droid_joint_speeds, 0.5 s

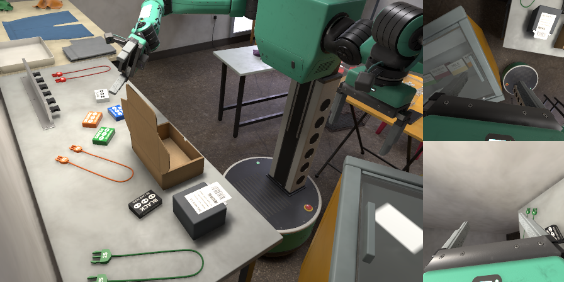R joints 90 30 -92 90 21 -17 -43, 779 27 367, 71 69 -15, 18 -37 -91, 110. L joints 151 81 -130 103 103 -108 21, 459 536 389, 0 0 -100, 0 -100 0, 110. Torso joints 658. Base. Camera 1004 778 744, -46 -64 -62, -83 55 5

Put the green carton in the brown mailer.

[-0.22, 0.17, 0.16, -0.19, 1.01, -0.99, 0.46, 0.00, -0.01, 0.01, -0.01, 0.01, -0.01, 0.01, 0.00, 0.00, 0.009, 0.000, 0.000, 0.000]
